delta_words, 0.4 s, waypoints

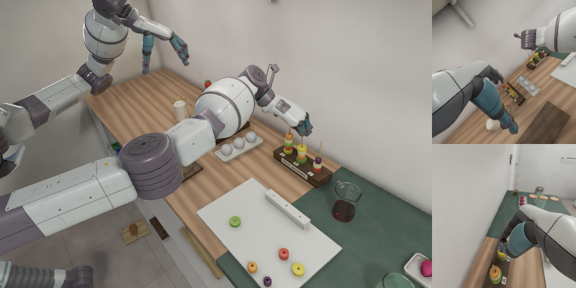R 233 582 807, 40 88 26, 55 0 -84, 3, tips 22 41 153, 24 75 155, 9 55 78. L -215 357 955, 0 100 0, -95 0 -32, 119, tips 22 14 152, 30 -130 154, 6 -130 154. Base. Camera 756, -7 60 80, 99 11 0

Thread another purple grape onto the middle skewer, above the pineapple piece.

R right 1 down 3 tipaway 0 close 3t500513496i502487496m500500500 L right 1 down 1 tipaway 0 B500500500
